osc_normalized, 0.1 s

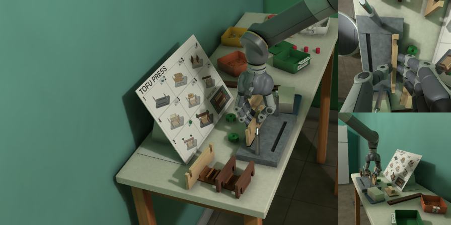R 744 3 85, 3 6 -100, 99 12 3, 4, tips 0 -15 175, 30 12 178, 0 12 178, -30 13 178. Base. Camera 172 1197 1015, 51 -66 -55, -83 -54 -12

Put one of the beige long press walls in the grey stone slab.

[-0.008, -0.003, -0.008, -0.012, -0.016, 0.000, 1.00, 0.000, 0.000, 0.000, 0.000, 0.000, 0.000, 0.000, 0.000, 0.000, 0.000, 0.000, 0.000, 0.000, 0.000, 0.000]
